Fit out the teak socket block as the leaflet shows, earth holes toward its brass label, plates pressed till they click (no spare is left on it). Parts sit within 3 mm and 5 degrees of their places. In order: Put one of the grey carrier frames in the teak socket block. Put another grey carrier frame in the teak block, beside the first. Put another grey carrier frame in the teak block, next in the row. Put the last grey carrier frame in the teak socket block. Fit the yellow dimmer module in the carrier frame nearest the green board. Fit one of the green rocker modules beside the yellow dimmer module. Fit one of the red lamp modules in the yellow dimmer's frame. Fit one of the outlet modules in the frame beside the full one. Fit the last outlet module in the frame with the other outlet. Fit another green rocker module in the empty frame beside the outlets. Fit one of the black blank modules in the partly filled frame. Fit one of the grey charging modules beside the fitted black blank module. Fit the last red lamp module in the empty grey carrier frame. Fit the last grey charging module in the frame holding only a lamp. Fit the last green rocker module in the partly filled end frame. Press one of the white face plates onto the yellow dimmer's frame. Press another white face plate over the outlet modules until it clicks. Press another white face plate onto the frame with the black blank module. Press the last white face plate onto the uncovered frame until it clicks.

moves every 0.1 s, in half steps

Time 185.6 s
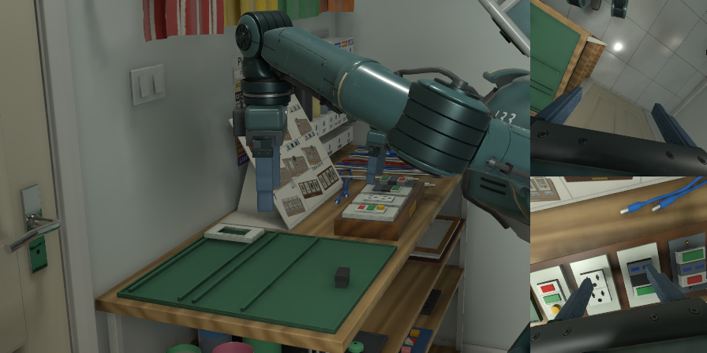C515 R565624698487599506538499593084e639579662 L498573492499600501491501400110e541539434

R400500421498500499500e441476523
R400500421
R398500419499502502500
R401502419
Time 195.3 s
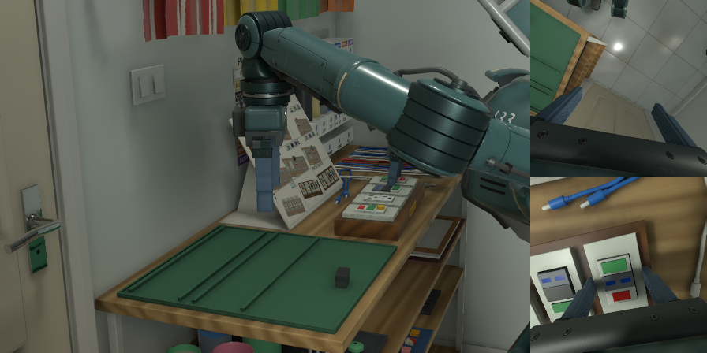C515 R583635727486599504535501594071e634579664 L497573492499600501491500400110e541539434

hold
R500498500
hold
hold
hold
R500500500
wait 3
R500500500500500500513
hold
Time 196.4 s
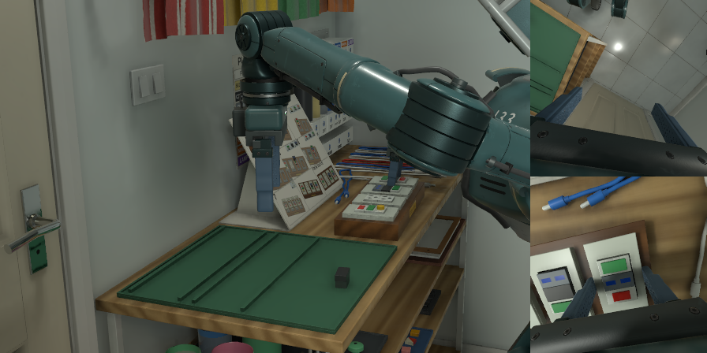C515 R583635727486599504535501594075e634578664 L497573492499600501491501400110e541539434

hold
hold
R500496500
R500480500
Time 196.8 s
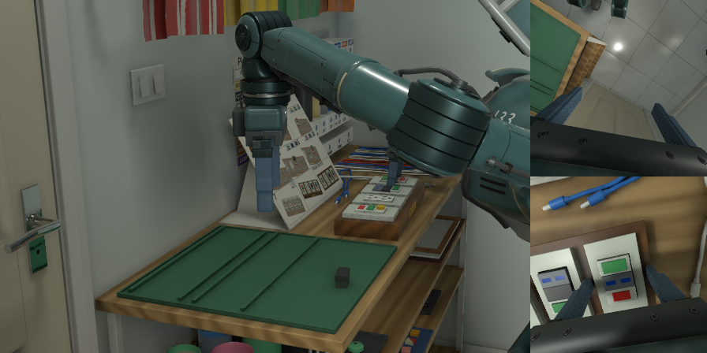C515 R582635727486599504535501594084e634578664 L497573492499600501491501400110e541539434

R501460498
R500434497
R496414495
R491396486e492488504
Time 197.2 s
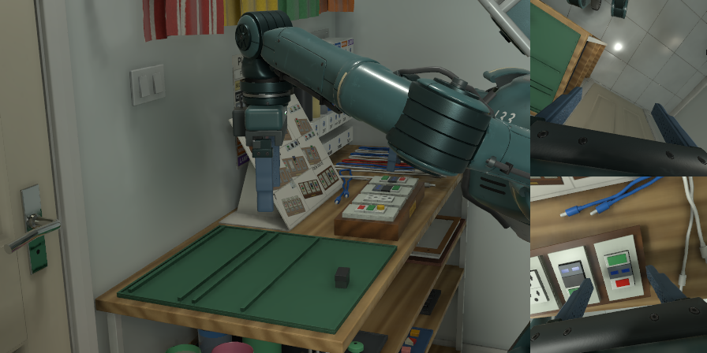C515 R582624726486599504535501594084e635576664 L497573492499600501491501400110e541539434

R487384473e485492506
R483382465e482488507
R482392464e482478507
R484408468e485470506
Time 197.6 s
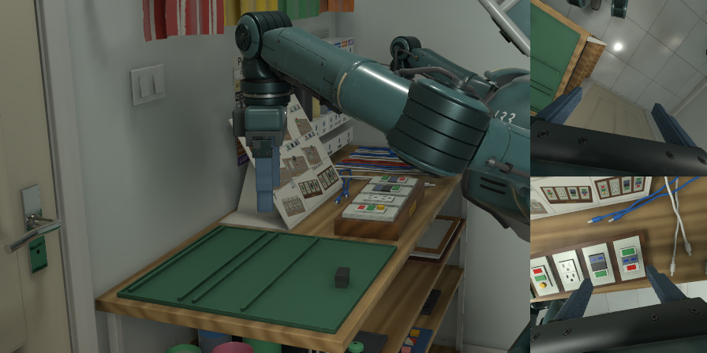C515 R579596719486599504535501594084e632573665 L497574492499600501491500400110e541539434

R487428473e485472506
R490456483
R494478491
R498492496
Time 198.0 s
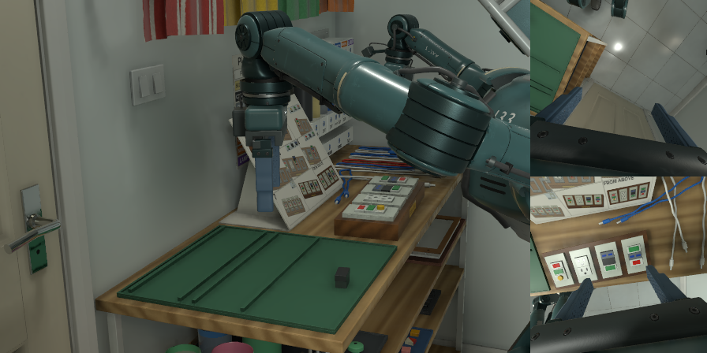C515 R577585715486599504535501594084e629569666 L497573492499600501491501400110e541539434

hold
hold
hold
hold
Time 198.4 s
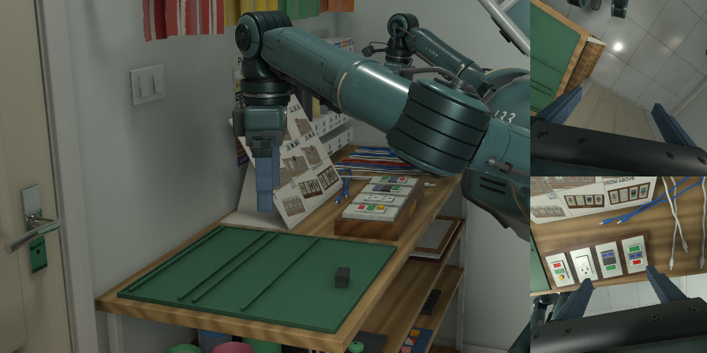C515 R577585715486599504535501594084e629569666 L497573492499600501491501400110e541539434

hold
hold
hold
hold
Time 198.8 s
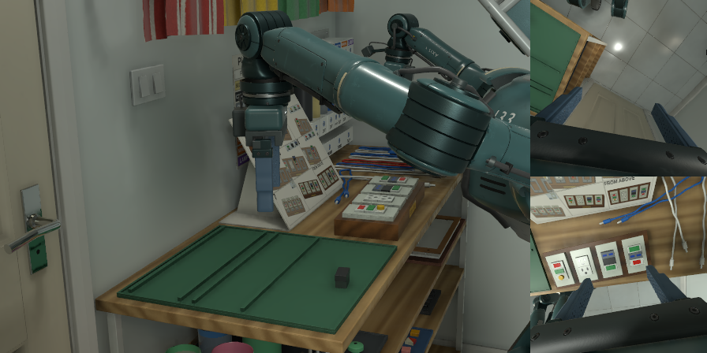C515 R577585715486599504535501594084e629569666 L497573492499600501491501400110e541539434

done
